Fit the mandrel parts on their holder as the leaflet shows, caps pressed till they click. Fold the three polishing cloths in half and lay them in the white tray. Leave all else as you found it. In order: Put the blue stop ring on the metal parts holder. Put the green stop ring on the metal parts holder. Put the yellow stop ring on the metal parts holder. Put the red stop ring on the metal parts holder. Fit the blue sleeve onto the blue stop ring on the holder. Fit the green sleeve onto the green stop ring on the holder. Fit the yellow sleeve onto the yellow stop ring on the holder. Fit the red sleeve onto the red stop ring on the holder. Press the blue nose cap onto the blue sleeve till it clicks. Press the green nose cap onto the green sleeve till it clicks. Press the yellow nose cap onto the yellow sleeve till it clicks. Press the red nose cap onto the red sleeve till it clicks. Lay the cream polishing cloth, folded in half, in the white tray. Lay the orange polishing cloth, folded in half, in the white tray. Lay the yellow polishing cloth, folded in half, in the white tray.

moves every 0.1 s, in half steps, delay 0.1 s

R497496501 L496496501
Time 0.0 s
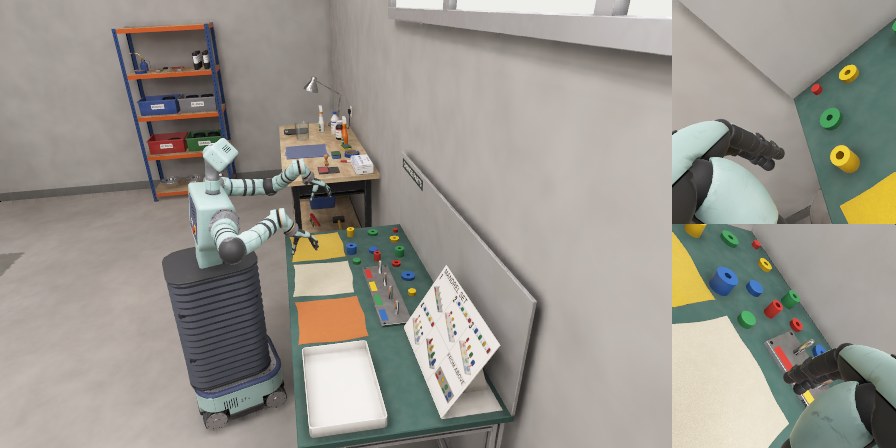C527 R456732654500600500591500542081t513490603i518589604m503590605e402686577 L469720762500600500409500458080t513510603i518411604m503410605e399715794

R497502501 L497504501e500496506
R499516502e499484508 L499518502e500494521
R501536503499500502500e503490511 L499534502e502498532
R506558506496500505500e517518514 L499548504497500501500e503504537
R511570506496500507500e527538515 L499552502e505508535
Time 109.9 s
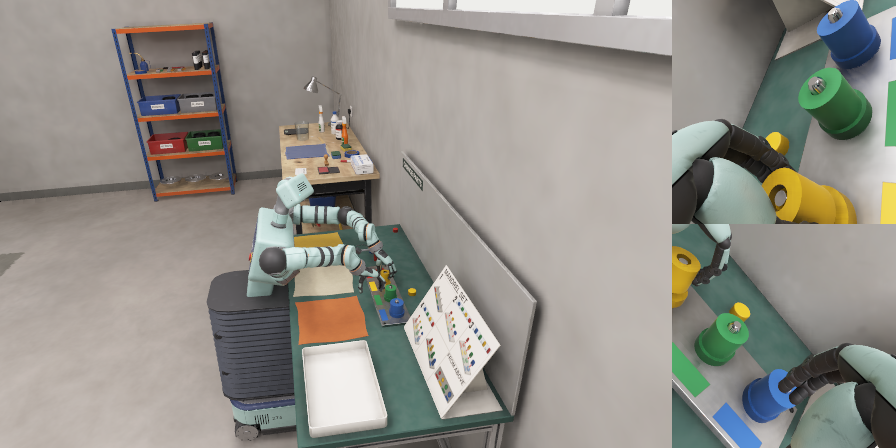C527 R523748602500600500598500522064t513501605i518578605m503577605e440684556 L541765651499600499416500554033t513485604i518439605m504439605e500733735

L497506501
L497508503
L497504503
hold
L497498501
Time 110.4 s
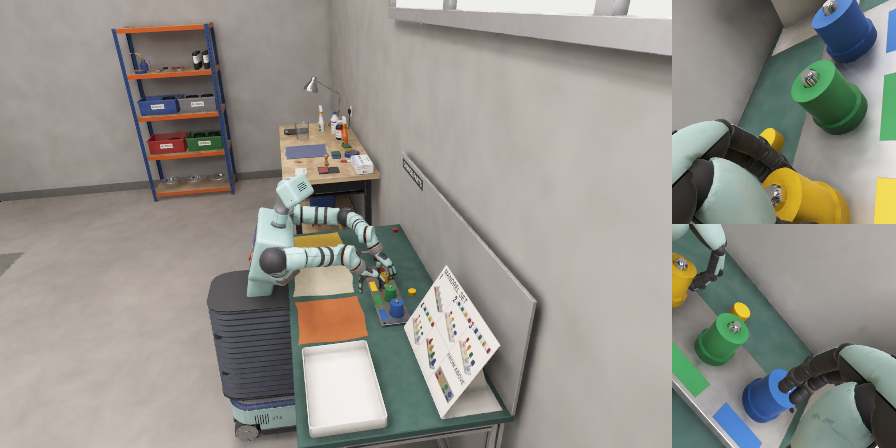C527 R523748602500600500598500522064t513501605i518578605m503577605e440684556 L541768651499600499416500554033t513485604i518439605m504439605e500734735

hold
hold
Lt500494499i500504499m500502499
Lt499500500i500501500m500501500
Lt500501500i500499500m500499500
Lt500501500i500498500m500498500
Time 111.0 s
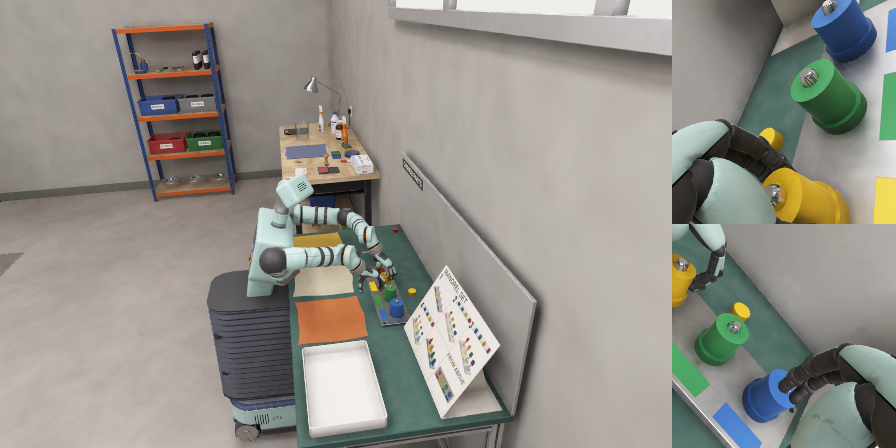C527 R523748602500600500598500522064t513501605i518578605m503577605e440684556 L541768651499600499416500554035t513486605i518439605m504438605e500734735

Lt500502500i500497500m500497500
Lt500503500i500497500m500497500
Lt500508500i500491500m500492500
Li500491500m500491500
Li500492500
hold
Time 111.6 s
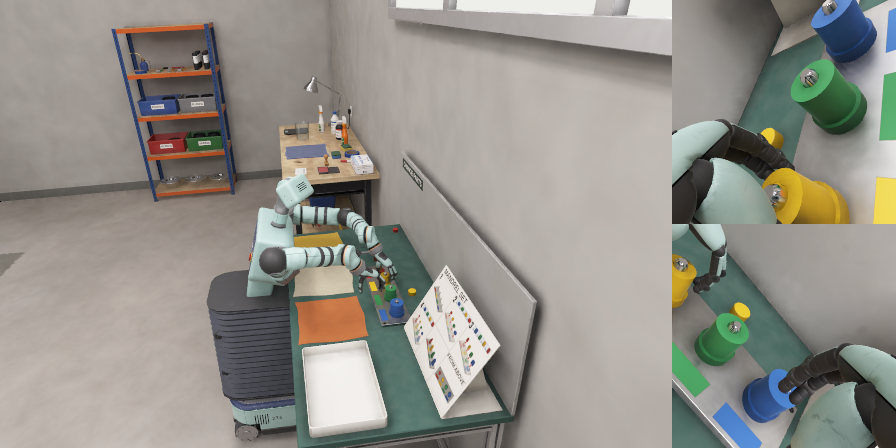C527 R523748602500600500598500522064t513501605i518578605m503577605e440684556 L541768651499600499416500554050t513493605i518430605m503430605e500734735

hold
hold
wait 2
L497488501
L497474501
L499458504
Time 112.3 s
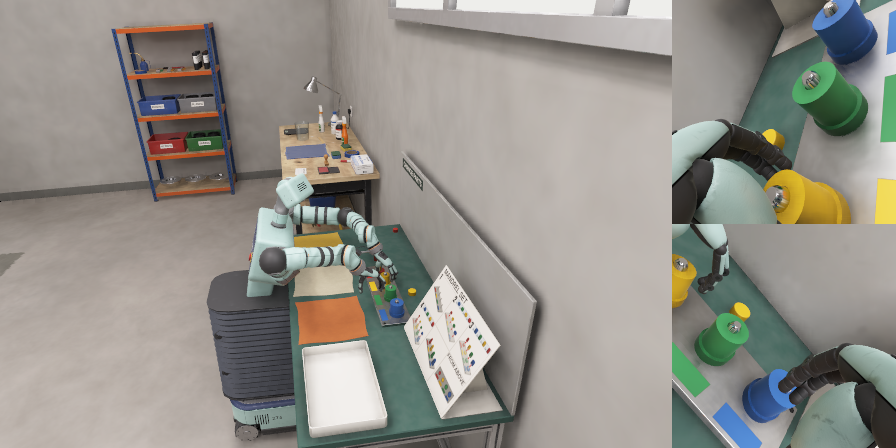C527 R523748602500600500598500522064t513501605i518578605m503577605e440684556 L541766651499600499416500554056t513495605i518426605m503427605e500734735

L498442508
L494442525500496500500
L490460556500490500500
L491474579501484498500
L491484587503482499500
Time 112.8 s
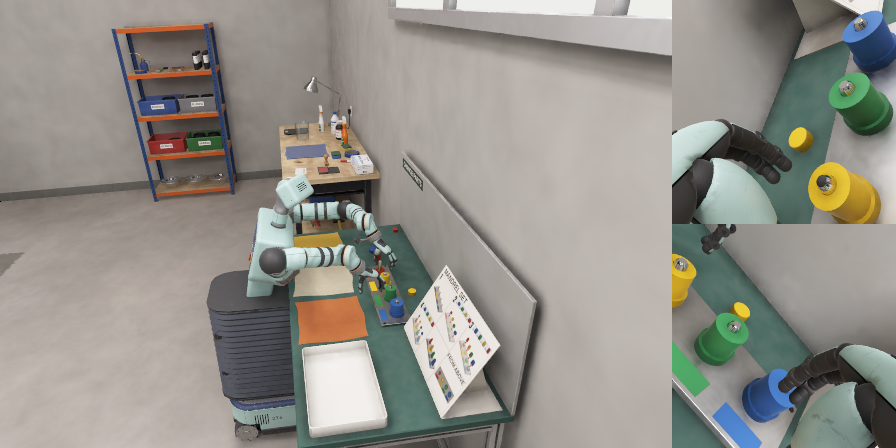C527 R523748602500600501598500522064t513501605i518578605m503577605e441684556 L540755659500600499413500550056t513495605i518426605m503427605e500727740

L490490589502482501500
L489494591502482501500
L491498592502484501500e477504570
L489500591501484503500e474508567
L489504591501486503500
